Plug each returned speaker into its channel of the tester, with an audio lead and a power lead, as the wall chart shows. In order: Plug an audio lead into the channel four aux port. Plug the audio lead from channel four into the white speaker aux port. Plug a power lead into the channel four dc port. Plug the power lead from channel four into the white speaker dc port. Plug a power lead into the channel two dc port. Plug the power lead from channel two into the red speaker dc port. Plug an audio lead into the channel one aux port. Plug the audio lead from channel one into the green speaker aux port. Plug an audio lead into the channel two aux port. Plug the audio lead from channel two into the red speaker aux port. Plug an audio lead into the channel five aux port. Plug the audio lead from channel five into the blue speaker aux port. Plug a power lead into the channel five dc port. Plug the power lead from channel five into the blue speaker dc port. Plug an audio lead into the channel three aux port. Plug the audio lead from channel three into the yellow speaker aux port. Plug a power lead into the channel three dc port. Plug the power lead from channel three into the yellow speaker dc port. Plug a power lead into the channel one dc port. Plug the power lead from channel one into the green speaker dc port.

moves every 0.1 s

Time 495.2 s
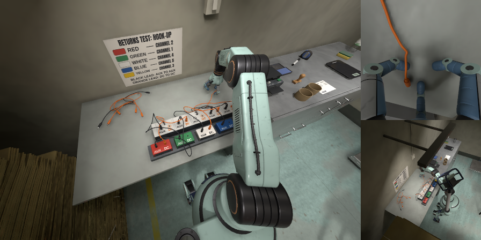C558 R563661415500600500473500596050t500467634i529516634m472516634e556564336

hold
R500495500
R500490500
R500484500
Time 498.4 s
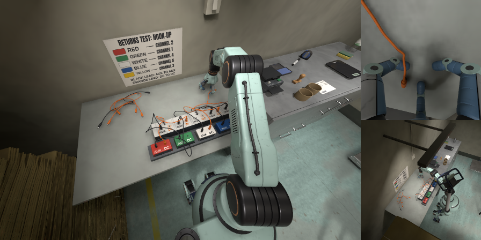C558 R555661416500600500473500596050t500467634i529516634m472516634e552564336

R501500499t500496506i508505512m492505512
R501500497t500482512i513508511m487507511
R501500496i515509511m487507510
R501505495i518510507m482510507
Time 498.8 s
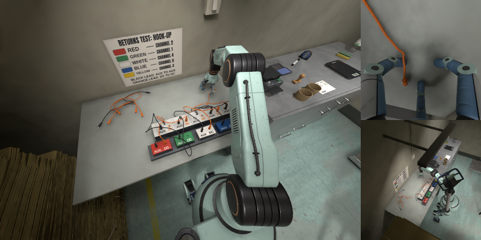C557 R555659416500600501473499596067t500458643i535521644m464521644e552562336

R502508495t500490503i516509504m485508504
R501510495t500491501i516508503m487507503
R501511495t500487501i498498502m502498502
R501511495t500509500i473482491m528482492
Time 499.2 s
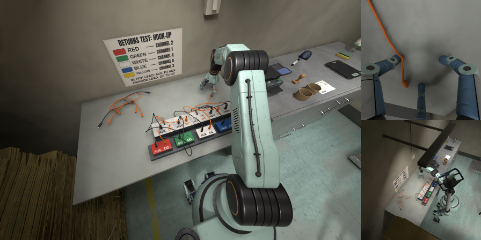C557 R556658414499600502473498596088t500447646i543527647m456527647e552560335

Rt500501501i504499500m497499500
Rt500503500i508502500m494501500
R500507500i517509503m484509502
R500504500i514508501m485508501
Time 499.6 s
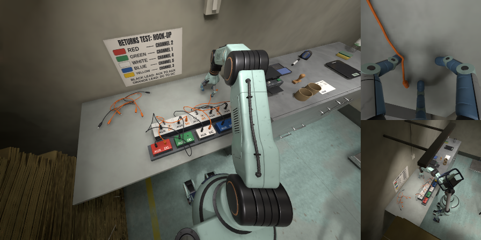C557 R556658413500600500473500596077t500448646i538522646m462522646e552560335

R500500500i511507501m487507501
R500496500i510506500m490506500
R500490500i505503500m494504500
R500485500i499499500m502499500
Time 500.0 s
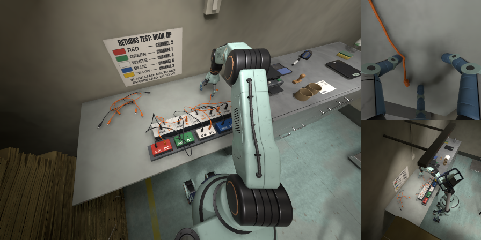C558 R556657412500600500473500596094t500448646i549528647m450528647e552558334

R500482500i496498500m505498500
R500482501m505497500
R500482500
R500483500
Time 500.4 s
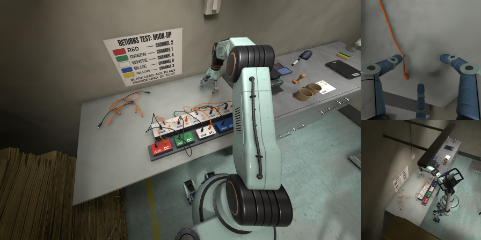C558 R556648413500600500473500596089t500448646i546526646m454527647e552555332

R500485500
R500488500
R500493500m501500500
hold
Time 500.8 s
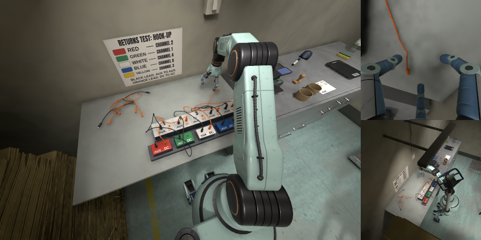C558 R556643413500600500473500596089t500448646i546526646m454526647e552553331

hold
hold
hold
hold
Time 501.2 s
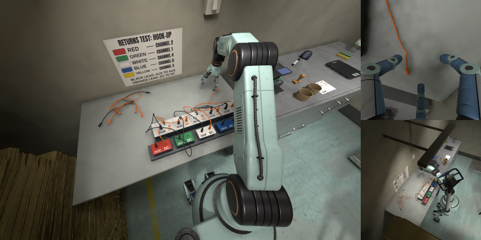C558 R556643413500600500473500596089t500448647i546526646m455526647e552553331

hold
R500489500t500502500i498499500m502499500
R500478500t500512495i489494496m510494496
R500468500m510494495
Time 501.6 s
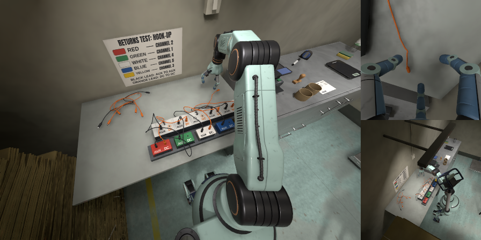C558 R556640412500600500473500596086t500449646i545526646m456526647e552551330

R500464500t500512493i489494493m510494493
R500457501t500511491i488493489m512493489
R500455500t500512491i489494490m511494491
R500456500i491494494m510494494
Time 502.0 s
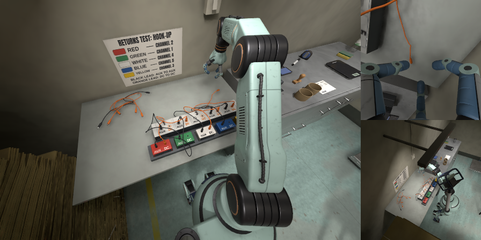C558 R556620413500600500473500596047t500468635i527516635m473516635e552547327

R500460500i492495498m508495498
R500467500i495497499m505497499
R500474500t500502500i495497500m505497500
R500485500t500505500
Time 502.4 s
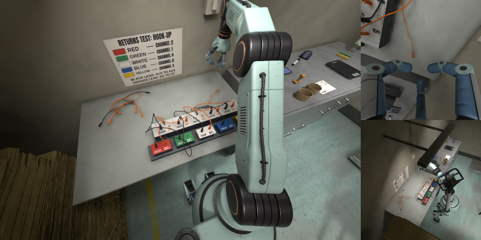C558 R556606413500600500473500596033t500473633i520512633m480512633e552545326

Rt500502500i499500500m501500500
Rt500507497i493496495m507496495
Rt500504500i499499500m501499500
Rt500505498i492495496m508495496
